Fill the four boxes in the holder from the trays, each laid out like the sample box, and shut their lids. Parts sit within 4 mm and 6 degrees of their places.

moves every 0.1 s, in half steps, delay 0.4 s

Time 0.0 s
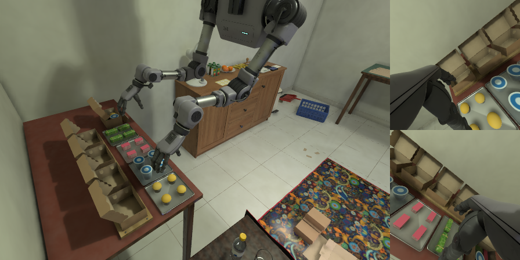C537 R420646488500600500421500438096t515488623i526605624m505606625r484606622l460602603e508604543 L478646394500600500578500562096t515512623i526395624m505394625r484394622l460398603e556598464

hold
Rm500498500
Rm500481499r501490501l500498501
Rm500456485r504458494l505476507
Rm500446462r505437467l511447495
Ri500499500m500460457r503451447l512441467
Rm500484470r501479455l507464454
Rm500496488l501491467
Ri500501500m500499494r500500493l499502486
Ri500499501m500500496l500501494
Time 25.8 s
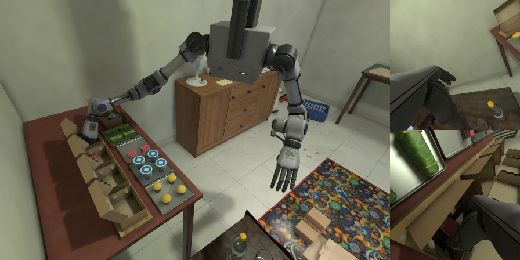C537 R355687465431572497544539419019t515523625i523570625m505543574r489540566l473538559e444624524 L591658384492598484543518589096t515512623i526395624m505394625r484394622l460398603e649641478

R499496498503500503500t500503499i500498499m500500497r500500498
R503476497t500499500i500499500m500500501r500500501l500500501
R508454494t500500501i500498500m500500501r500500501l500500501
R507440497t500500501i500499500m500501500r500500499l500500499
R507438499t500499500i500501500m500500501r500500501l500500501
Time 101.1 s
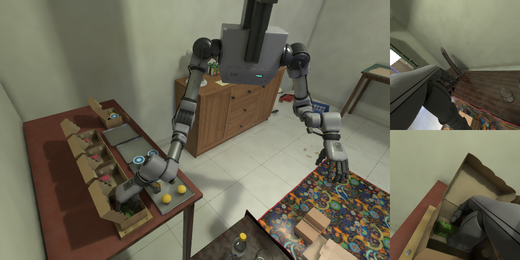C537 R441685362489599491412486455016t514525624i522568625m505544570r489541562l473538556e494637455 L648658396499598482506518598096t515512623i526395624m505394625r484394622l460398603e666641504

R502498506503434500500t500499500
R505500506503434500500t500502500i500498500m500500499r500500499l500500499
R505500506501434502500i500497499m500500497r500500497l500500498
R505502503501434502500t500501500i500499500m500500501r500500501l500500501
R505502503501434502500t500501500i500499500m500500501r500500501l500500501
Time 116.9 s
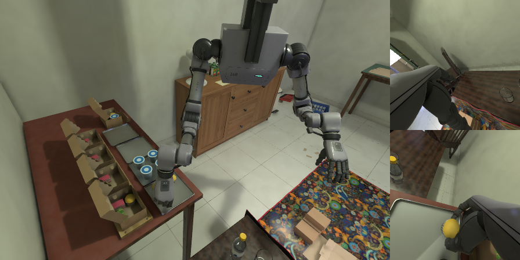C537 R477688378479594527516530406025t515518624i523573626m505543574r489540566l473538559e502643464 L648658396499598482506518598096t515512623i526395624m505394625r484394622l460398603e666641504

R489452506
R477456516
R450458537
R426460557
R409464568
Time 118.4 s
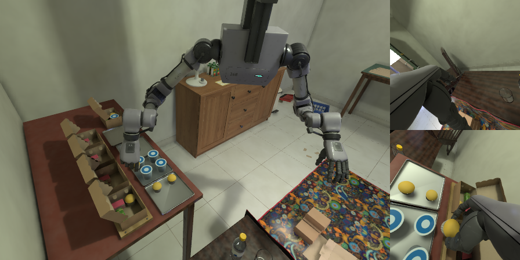C537 R437665407478594527516531406023t515520624i523572626m505543570r489540563l473538557e449623497 L648658396499598482506518598096t515512623i526395624m505394625r484394622l460398603e666641504

R475514482
hold
R497502497
hold
hold
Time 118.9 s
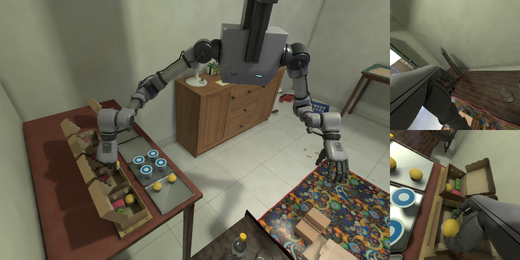C537 R416668406480594527516530406023t515520624i523572626m505543570r489540563l473538557e445617492 L648657396499598482506518598096t515512623i526395624m505394625r484394622l460398603e666641504

R502522499500498500500
R503544497
R504560499
R502564499
R500558500
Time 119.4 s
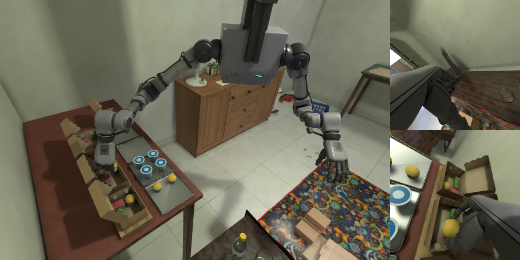C537 R414669405479594527516530406023t515520624i523572626m505543570r489540563l473538557e446618490 L648658396499598482506518598096t515512623i526395624m505394625r484394622l460398603e666641504

R500542500
R500526500
R498518501
Rt500501500i500499500
R500502500t500499500i500501500
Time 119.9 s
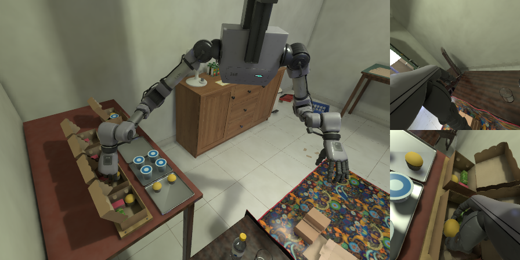C537 R415684404479594527517530406023t515520624i523572626m505543570r489540563l473538557e452625487 L648658396499598482506518598096t515512623i526395624m505394625r484394622l460398603e666641504

hold
Rt500499500i500501500
Rt500498500i500501500
Rt500497500i500503500
Rt500497500i500503500
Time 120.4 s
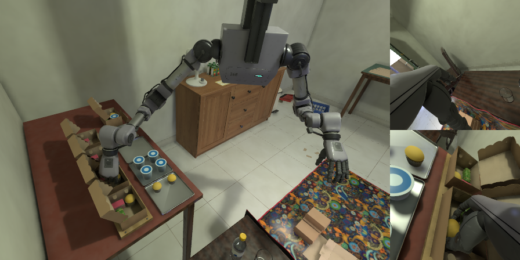C537 R415687404479594527517530406024t515520625i523573626m505543570r489540563l473538557e454627486 L648658396499598482506518598096t515512623i526395624m505394625r484394622l460398603e666641504

Ri500503500m500500501r500500501l500500501
Rm500500502r500500502l500500502
R500500500503500500500m500500503r500500502
R500498497514502502500r500500502
R502494493526502500500m500500502l500500501
R504490489533502499500
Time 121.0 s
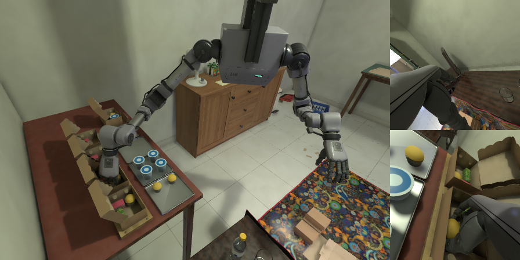C537 R415687404479594527517530406029t515516625i523576626m505543571r489540563l473538557e454627486 L648658396499598482506518598096t515512623i526395624m505394625r484394622l460398603e666641504

R504490492534502501500
R503494497527502501500
R499496506517500502500
R496498511508500501500
R493500513504500502500
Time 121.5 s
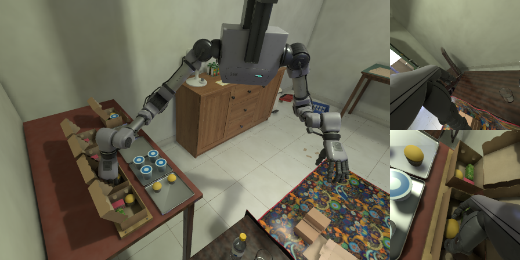C537 R415686404479589541516544412030t514516625i523577626m505543574r489540566l473538559e459627475 L648658396499598482506518598096t515512623i526395624m505394625r484394622l460398603e666641504

R491500515504500502500
R493500513
hold
R498496501
R503476495
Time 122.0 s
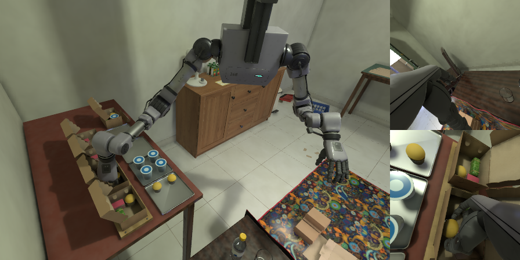C537 R415685406479582553515557419030t514516625i523577626m505543574r489540566l473538559e462626466 L648658396499598482506518598096t515512623i526395624m505394625r484394622l460398603e666641504

R507454492
R508440494
R506440498
R503452500
R503470500
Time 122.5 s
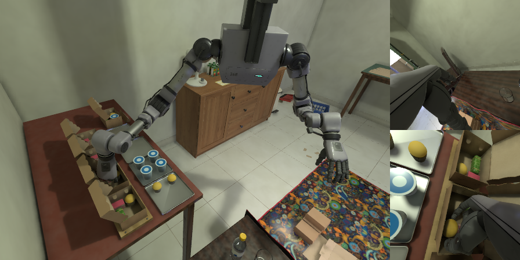C537 R414683407479581554514558420030t514516625i523577626m505543574r489540566l473538559e461626468 L648658396499598482506518598096t515512623i526395624m505394625r484394622l460398603e666641504

R500486500
R500496500
hold
hold
R520496512497500500500t500497500i500503500
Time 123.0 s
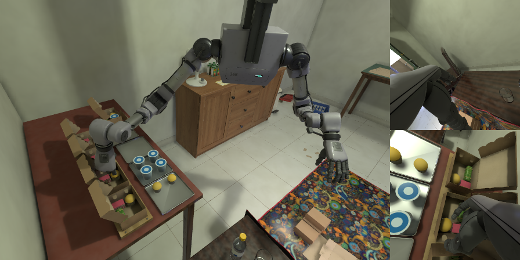C537 R415670406478581554514558420030t514516625i523577626m505543574r489540566l473538559e457624469 L648658396499598482506518598096t515512623i526395624m505394625r484394622l460398603e666641504

R546490525493502498500
R579494531488502494500
R604500524481502492500
R618508510480502491500
R624516498481502489500
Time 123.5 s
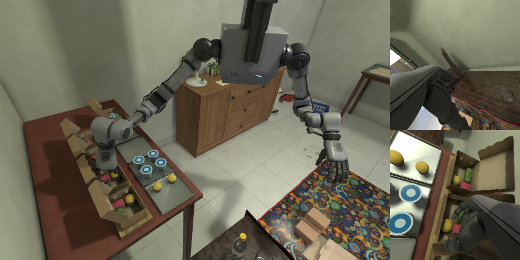C537 R418668408479582553514556419032t514514625i523579626m505543574r489540566l473538559e457624472 L648657395499598482506518598096t515512623i526395624m505394625r484394622l460398603e666641504

R625520489482502491500
R624520488481502492500
R618522487481502492500
R611522488484500493500
R596524489487500493500
